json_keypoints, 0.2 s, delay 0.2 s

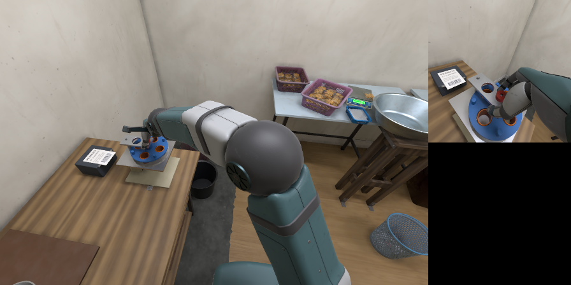R 465 542 212, -15 40 -90, 93 36 1, 23, tips 16 22 124, 16 76 126, 6 44 74. Base. Camera 20 190 728, 68 12 -72, 18 -98 0
{"arm": {"points": [482.3, 493.9, 320.4, 444.6, 534.2, 211.7, 484.7, 549.7, 212.0], "thumb": [16.3, 21.9, 124.4], "index": [16.0, 76.1, 125.5], "middle": [6.2, 43.7, 73.9]}, "base": [0.0, 0.0, 0.000]}

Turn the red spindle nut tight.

{"arm": {"points": [503.9, 476.2, 321.0, 468.1, 515.5, 211.5, 506.5, 529.1, 211.4], "thumb": [14.8, 20.9, 124.4], "index": [15.0, 69.1, 125.6], "middle": [6.2, 43.1, 74.1]}, "base": [0.0, 0.0, -0.001]}
